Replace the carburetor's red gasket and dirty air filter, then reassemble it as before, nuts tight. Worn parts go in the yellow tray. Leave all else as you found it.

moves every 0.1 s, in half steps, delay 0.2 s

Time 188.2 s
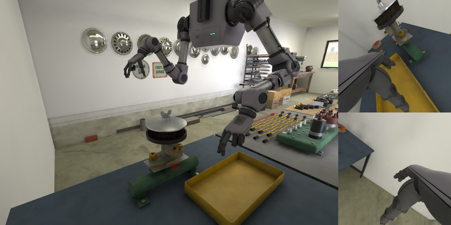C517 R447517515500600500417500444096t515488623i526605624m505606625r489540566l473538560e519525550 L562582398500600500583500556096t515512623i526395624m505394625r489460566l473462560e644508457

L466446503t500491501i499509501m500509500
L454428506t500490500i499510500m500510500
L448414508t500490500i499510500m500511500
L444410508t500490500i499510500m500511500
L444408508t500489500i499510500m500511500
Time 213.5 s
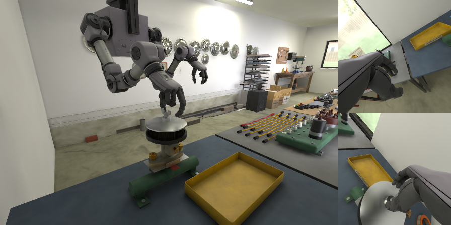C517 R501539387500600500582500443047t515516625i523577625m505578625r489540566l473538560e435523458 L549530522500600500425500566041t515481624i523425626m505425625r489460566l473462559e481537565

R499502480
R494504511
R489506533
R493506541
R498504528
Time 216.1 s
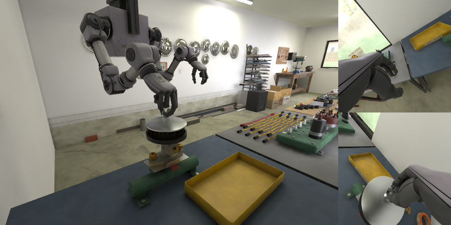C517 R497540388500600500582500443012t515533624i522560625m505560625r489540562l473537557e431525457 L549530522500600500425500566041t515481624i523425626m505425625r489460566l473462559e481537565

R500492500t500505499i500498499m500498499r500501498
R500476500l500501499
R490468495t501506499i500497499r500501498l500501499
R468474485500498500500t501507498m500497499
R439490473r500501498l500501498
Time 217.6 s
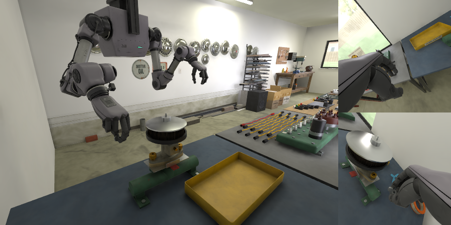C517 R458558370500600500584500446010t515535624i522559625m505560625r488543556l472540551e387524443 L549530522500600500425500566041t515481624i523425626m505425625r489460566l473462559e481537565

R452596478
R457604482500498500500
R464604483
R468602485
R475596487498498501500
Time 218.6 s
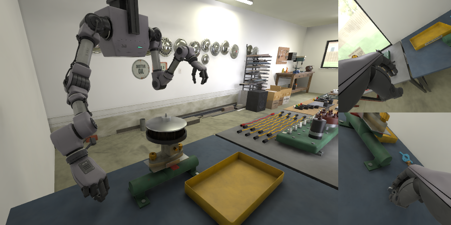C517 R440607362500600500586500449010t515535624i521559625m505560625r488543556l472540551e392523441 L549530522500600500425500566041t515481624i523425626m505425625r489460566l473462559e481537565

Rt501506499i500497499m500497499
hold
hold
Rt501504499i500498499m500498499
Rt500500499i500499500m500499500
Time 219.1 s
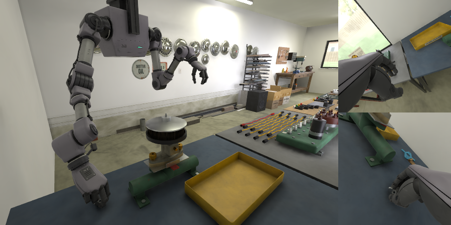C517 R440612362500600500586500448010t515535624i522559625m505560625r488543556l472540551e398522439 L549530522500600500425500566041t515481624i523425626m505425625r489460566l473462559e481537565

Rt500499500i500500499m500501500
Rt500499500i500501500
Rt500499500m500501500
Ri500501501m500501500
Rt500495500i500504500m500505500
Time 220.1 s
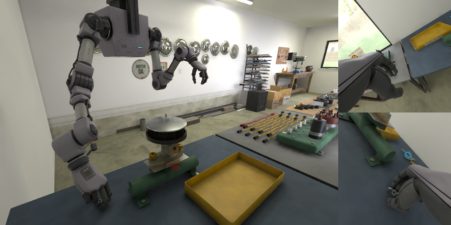C517 R439612362500600500586500448035t515522624i523572625m505571625r488542560l473539554e398522439 L549530522500600500425500566041t515481624i523425626m505425625r489460566l473462559e481537565

Ri500499501m500504500r500499504l500499503
Ri499494501
Rm500502501
Rm500500501l500500501
Ri500498500m500499500
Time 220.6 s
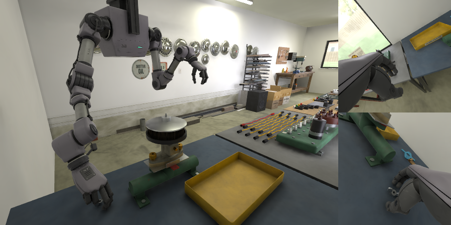C517 R439612362500600500586500448050t515515624i523580625m505579625r489540566l473538559e398522439 L549530522500600500425500566041t515481624i523425626m505425625r489460566l473462559e481537565

Ri500499500
R497494500
R500478500
R502460499i500501500
R505450496
R510436494
R523420490500502500500
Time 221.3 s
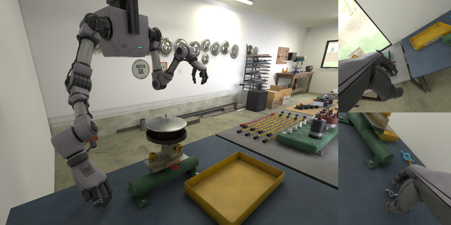C517 R440607362499600500586500448049t515515624i523578625m505579625r489540566l473538560e394523441 L549530522500600500425500566041t515481624i523425626m505425625r489460566l473462559e481537565

R536406493
R541402496502504499500
R545400500
R549406505500502500500
R556406509
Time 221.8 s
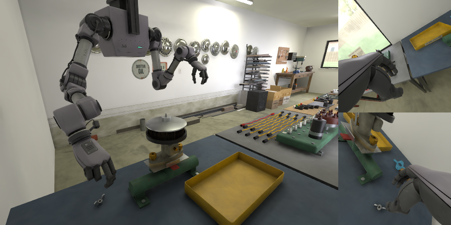C517 R446585360500600500585500447049t515515624i523579625m505579625r489540566l473538560e387523442 L549530522500600500425500566041t515481624i523425626m505425625r489460566l473462559e481537565

R558412515502502499500
R561414521
R562416525500502500500
R566420530500502500500
R568424536
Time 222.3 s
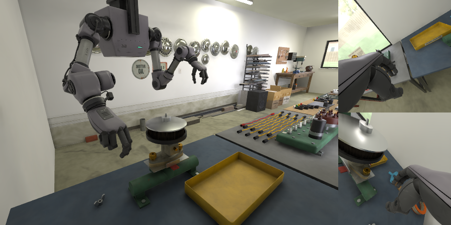C517 R463558364500600500584500445049t515515624i523579625m505579625r489540566l473538560e395523441 L549530522500600500425500566041t515481624i523425626m505425625r489460566l473462559e481537565

R570428540500502500500
R574430545
R575438549500502500500
R574446552501502502500
R569456551501502502500
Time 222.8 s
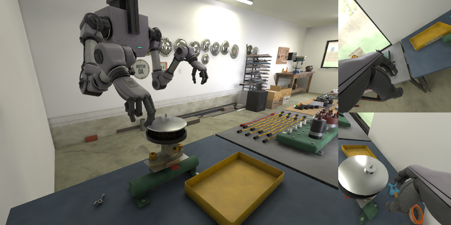C517 R479540373500600499583500444049t515515624i523579625m505579625r489540566l473538560e411524444 L549530522500600500425500566041t515481624i523425626m505425625r489460566l473462559e481537565

R561466548500502500500
R545484540500502500500
R528508526
R516522512
R505526503
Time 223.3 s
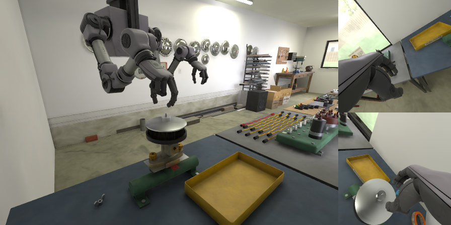C517 R496530386500600500581500442049t515515624i523579625m505579625r489540566l473538560e433522453 L549530522500600500425500566041t515481624i523425626m505425625r489460566l473462559e481537565

R501520502
hold
hold
hold
R499500498
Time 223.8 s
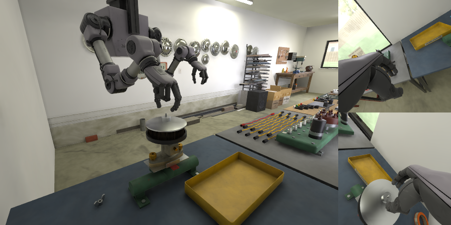C517 R498535388500600500581500442049t515515624i523579625m505579625r489540566l473538560e433523457 L549530522500600500425500566041t515481624i523425626m505425625r489460566l473462559e481537565

hold
hold
hold
R500512500
R500524500
R500532500
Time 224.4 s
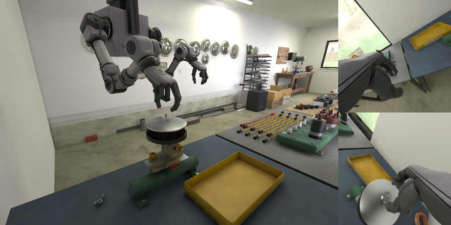C517 R498535388500600500581500442049t515515624i523579625m505579625r489540566l473538560e433523456 L549530522500600500425500566041t515481624i523425626m505425625r489460566l473462559e481537565

R500536500
R500536500500502500500
R500526500
R500514500
hold
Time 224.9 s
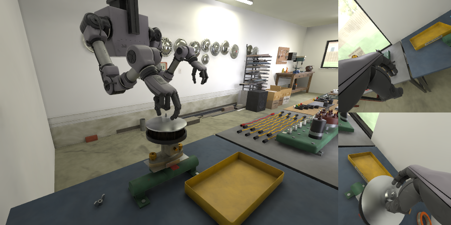C517 R498543388500600500581500441049t515515624i523579625m505579625r489540566l473538560e431525458 L549530522500600500425500566041t515481624i523425626m505425625r489460566l473462559e481537565

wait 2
Rt500503500i500497500m500497500
Rt500505500i500495500m500495500
hold
Rt500504500i500495500m500495500
Rt500503500i500495500m500495500
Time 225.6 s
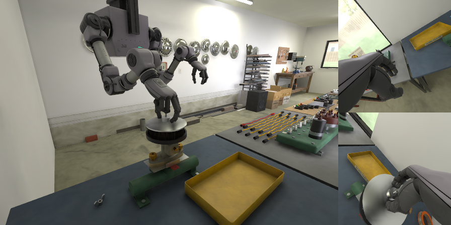C517 R498545388500600500581500441044t515517624i523576625m505576625r489540566l473538560e431526459 L549530522500600500425500566041t515481624i523425626m505425625r489460566l473462559e481537565

Rt500503500i500495500m500495500
Rt500503500i500495500m500495500
Rt500503500i500495500m500495500
Rt500503500i500495500m500495500
Rt500504500i500495500m500501500
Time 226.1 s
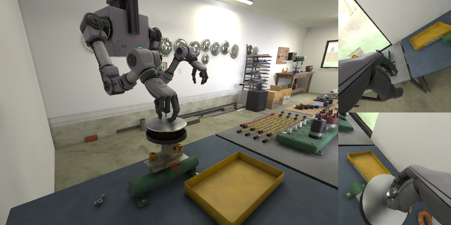C517 R498545388500600500581500441032t515522624i522569625m505568625r489540566l473538560e431526459 L549530522500600500425500566041t515481624i523425626m505425625r489460566l473462559e481537565

Rt500499500i500499500m500499500
Rt501507499i500497499m500496499r500500499l500500499
Rt501514497i499493498m500492498r500500497l500500497
Rt501513497i500494498m500494498
Rt501514497i499493498m500494498r500500497l500500497
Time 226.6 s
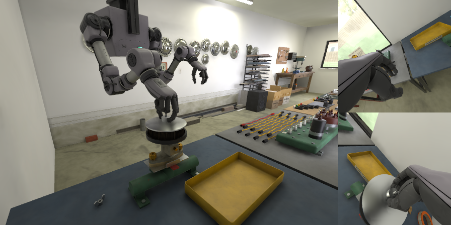C517 R498545388500600500581500441026t515524624i522565625m505565625r489540566l473538559e431526459 L549530522500600500425500566041t515481624i523425626m505425625r489460566l473462559e481537565

Rm500494497r500500497l500500498
Rm500493497l500500498
Rt502514496r500500497l500500498
Rt502515496l500501498
R500490500i499492498r500501497l500501498
R500474500l500501498
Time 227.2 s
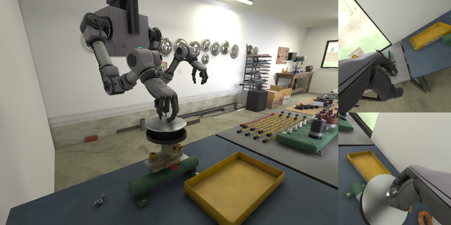C517 R498545388500600500581500441025t515525624i522564625m505565625r489540560l473538555e431526459 L549530522500600500425500566041t515481624i523425626m505425625r489460566l473462559e481537565

R502456499t502516496i499491497m500492497r500501498l500501498
R502442499t502518495i499490497m500491497r500501498
R489438496t502519495l500501499
R471448491i499490497r500501499
R443466483500502500500m500491496
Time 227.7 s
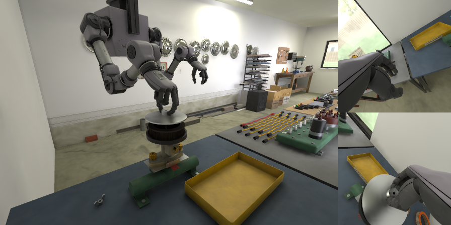C517 R498535387500600500581500441024t515526624i522564625m505565625r488542556l472539552e433523456 L549530522500600500425500566041t515481624i523425626m505425625r489460566l473462559e481537565

R417488475500504500500
R401512469
R399530469503504500500
R401544469
R407550470500502500500
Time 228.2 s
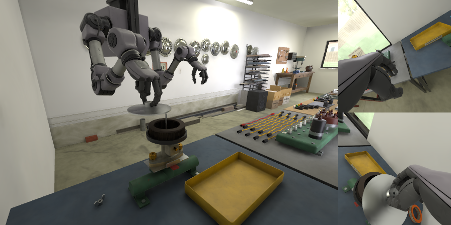C517 R481531383500600499580500440024t515526624i522564625m505564625r488543556l472540551e417525448 L549530522500600500425500566041t515481624i523425626m505425625r489460566l473462559e481537565

R411556471
R413564473500502500500
R417568472
R420570472500502500500
R421572473
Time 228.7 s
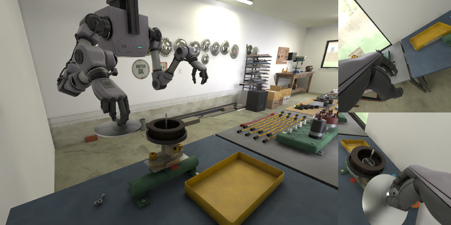C517 R456545375500600500578500438024t515526624i522564625m505564625r488543556l472540551e381522442 L549530522500600500425500566041t515481624i523425626m505425625r489460566l473462559e481537565

R424574476499502498500
R426576477
R425580475500502500500
R431580475498502501500
R432582477498502501500
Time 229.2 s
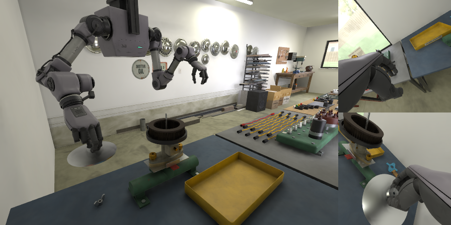C517 R436565368500600500578500437024t515526624i522564625m505564625r488543556l472540551e361514443 L549530522500600500425500566041t515481624i523425626m505425625r489460566l473462559e481537565

R433584478500502500500
R436584479500502500500
R442584479
R447582482498502501500
R461572486
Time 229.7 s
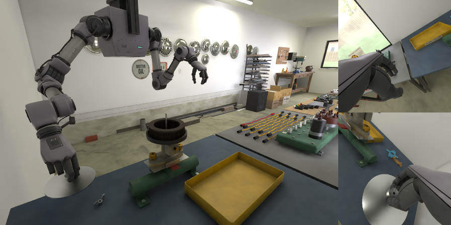C517 R417587362500600501576500436024t515526624i522564625m505564625r488543556l472540551e361515444 L549530522500600500425500566041t515481624i523425626m505425625r489460566l473462559e481537565

R479558492
R493544495
R497536500
R500524500
R500510500
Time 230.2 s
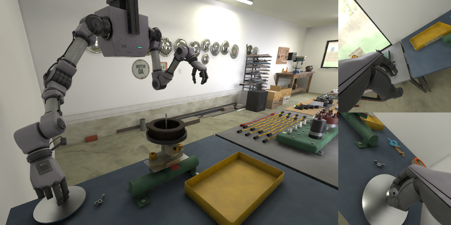C517 R409606359500600500576500435024t515526624i522564625m505564625r488543556l472540551e371518442 L549530522500600500425500566041t515481624i523425626m505425625r489460566l473462559e481537565

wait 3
Rt501510498i500495499m500496499
Rt500501500i500500501m500499500
Rt500499500i500501500m500501500
R500502500
Rt500500499i500501499m500501499
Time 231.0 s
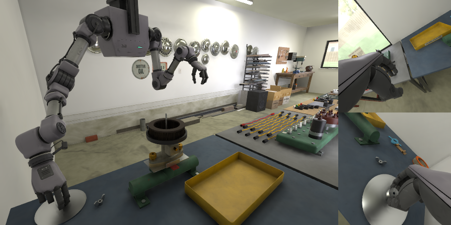C517 R409609359500600500576500435026t515524624i522565626m505565625r488543556l472540551e374519441 L549530522500600500425500566041t515481624i523425626m505425625r489460566l473462559e481537565

Rt500499500i500501500m500501500
Rt500496500i501506500m500506500
Rt500494500i501507500m500508500r500498505l500499504
Rt500497500m500507500r500499505
Rm500503500r500500506l500499505
Rt500502500r500499505l500499504
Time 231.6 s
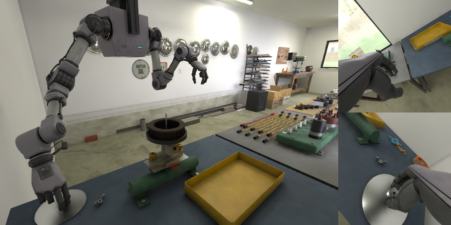C517 R409609359500600500576500435036t515520624i523571625m505571625r488542557l472540552e374519441 L549530522500600500425500566041t515481624i523425626m505425625r489460566l473462559e481537565

Rm500499500r500499505l500499504
R500498500r500499503
hold
R500490500
R500476500
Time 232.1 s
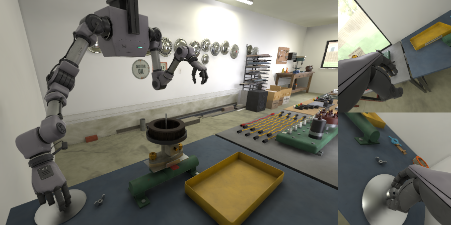C517 R409609359500600500576500435038t515520624i523573625m505573625r489540565l473538559e374519441 L549530522500600500425500566041t515481624i523425626m505425625r489460566l473462559e481537565

R500462500
R500454500499500498500
R511444506496500495500
R531436518496498493500
R551432528495496491500
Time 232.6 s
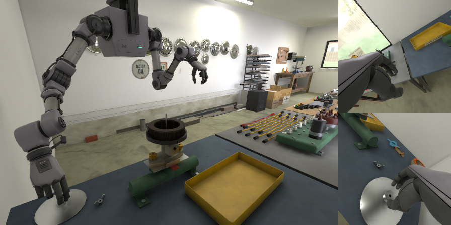C517 R409601359500600499576500435038t515521624i523573625m505573625r489540565l473538559e367517443 L549530522500600500425500566041t515481624i523425626m505425625r489460566l473462559e481537565

R562428531495496491500
R567432534498496494500
R573434535496496495500
R576436535496498495500
R574436536499498496500
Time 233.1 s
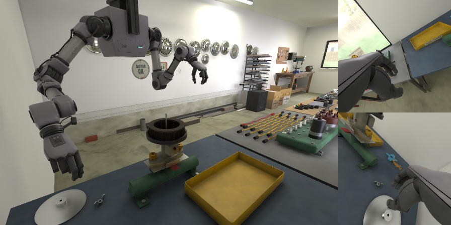C517 R422583366506600495577492437038t515521624i523573625m505573625r489540565l473538559e356514447 L549530522500600500425500566041t515481624i523425626m505425625r489460566l473462559e481537565

R574438536499498496500
R576436535497498497500
R577440536499498496500
R578438535499498496500
R580438537497498497500
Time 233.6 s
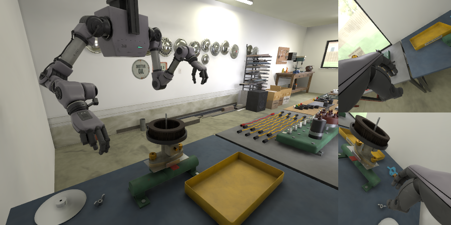C517 R442566375509599493578488439038t515521624i523573625m505573625r489540565l473538559e361519451 L549530522500600500425500566041t515481624i523425626m505425625r489460566l473462559e481537565

R578442538497498497500
R578444538497498497500
R577444536497498497500
R577444536499498496500
R576448535499498496500
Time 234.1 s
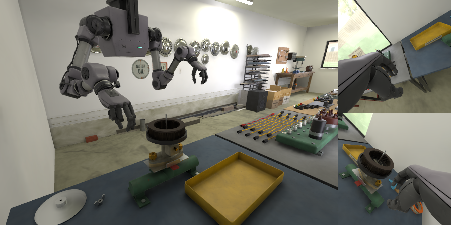C517 R463550385513599490579484440038t515521624i523573625m505573625r489540565l473538559e380529456 L549530522500600500425500566041t515481624i523425626m505425625r489460566l473462559e481537565

R571454533497498497500
R560462530497498497500
R545480521497498497500
R526504512
R511520506
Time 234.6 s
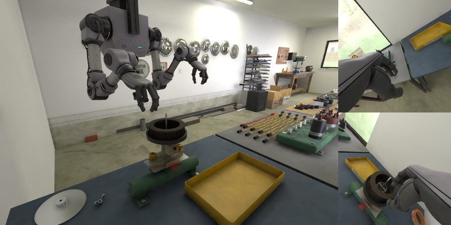C517 R482537394516598489579480442038t515521624i523573625m505573625r489540565l473538559e408534465 L549530522500600500425500566041t515481624i523425626m505425625r489460566l473462559e481537565

R503524503
R500518500
R500508500
hold
hold
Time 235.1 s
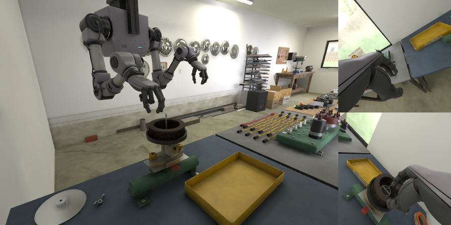C517 R486540396517598488579479442038t515521624i523573625m505573625r489540565l473538559e412535469 L549530522500600500425500566041t515481624i523425626m505425625r489460566l473462559e481537565

hold
hold
R502514499
R500530497
R502544499
R502548499
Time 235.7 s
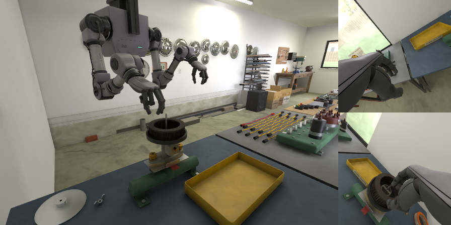C517 R486542395517598488579479442038t515521624i523573625m505573625r489540565l473538559e412535470 L549530522500600500425500566041t515481624i523425626m505425625r489460566l473462559e481537565

R502542499
R500532500
R500518500
hold
hold
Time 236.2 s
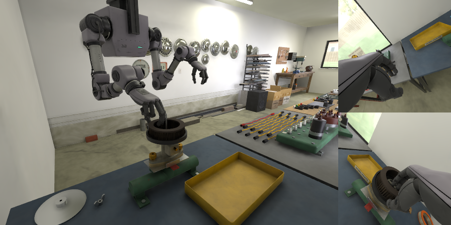C517 R486553395517598488579479442038t515521624i523573625m505573625r489540565l473538559e409536472 L549530522500600500425500566041t515481624i523425626m505425625r489460566l473462559e481537565

hold
Rt500502500i500497500m500497500
Rt500504500i500495500m500496500
Rm500496500
Rt500504500i500495500m500496500
Ri500495500m500496500
Rt500503500i500495500m500496500
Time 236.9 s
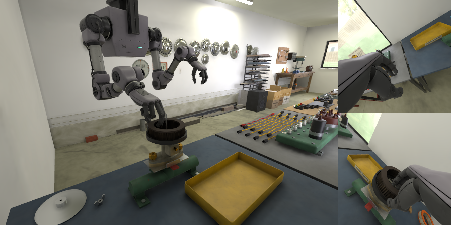C517 R486553395517598488579479442031t515524624i522569625m505570625r489540565l473538559e409536473 L549530522500600500425500566041t515481624i523425626m505425625r489460566l473462559e481537565

Rt500503500i500495500m500496500
Rt500503500i500495500m500496500
Rt500504500i500495500m500496500
Rt500504500i500495500m500496500
Rt500501500i500499500m500496500
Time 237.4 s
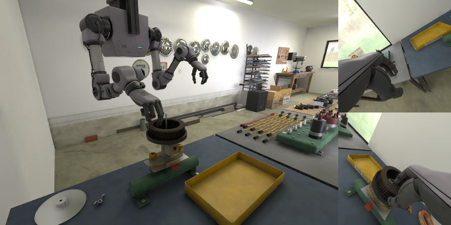C517 R486553395517598488579479442020t515528624i522562625m505563625r489540565l473538559e409536473 L549530522500600500425500566041t515481624i523425626m505425625r489460566l473462559e481537565

Ri500498499m500499500
Rt501509498i500495498m500497498r500500499l500500499
Rt502517495i499491497m500494497r500500497l500500497
Rt502522493i499489496m500491496
Rr500500497
Ri499488496m500491496r500500497l500500498
Rl500500498
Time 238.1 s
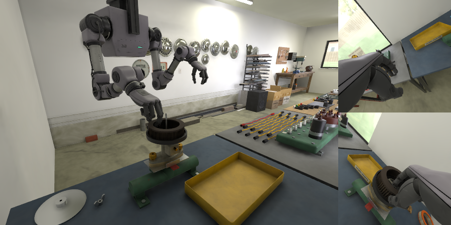C517 R486553395517598488579479442014t515531624i522559625m505560625r489540563l473538557e409536473 L549530522500600500425500566041t515481624i523425626m505425625r489460566l473462559e481537565

Rr500500497l500500498
Rl500501498
Rr500501497l500501498
R500492500
R500476500r500501498l500501498
R500454500
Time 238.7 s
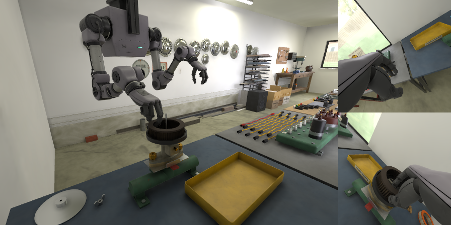C517 R486553395517598488579480442014t514531624i521559625m505560625r488541558l473539553e409536473 L549530522500600500425500566041t515481624i523425626m505425625r489460566l473462559e481537565

R500436500
R500428497t503521493r500502499l500501499
R500428497
R500434500
R500448500
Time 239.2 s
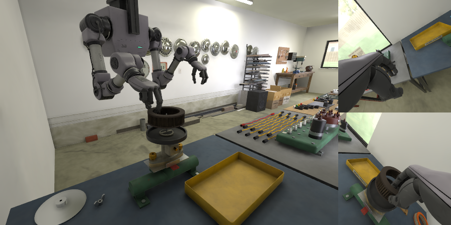C517 R486539395517598488579479442014t514531624i521559625m505560625r488543556l472540551e412534469 L549530522500600500425500566041t515481624i523425626m505425625r489460566l473462559e481537565

R500464500
hold
hold
R500500500
hold
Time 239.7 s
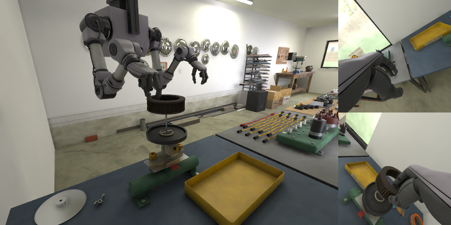C517 R486529395517598488579480442014t514531624i521559625m505560625r488543555l472540551e416532465 L549530522500600500425500566041t515481624i523425626m505425625r489460566l473462559e481537565

B503501503
B512505511
B526510522
B538516533
B548520541
B554523547
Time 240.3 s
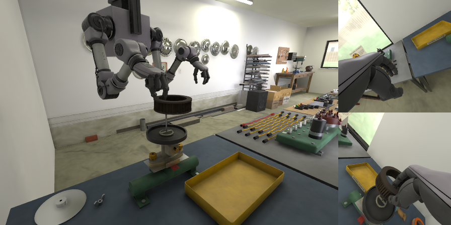C517 R495529395517598489581480445014t514531624i521559625m505560625r488543555l472540551e423532462 L554530524500600500423500563041t515481624i523425626m505425625r489460566l473462559e485537565

B557524550
B555524548
B551521544
B543518537
B532513528
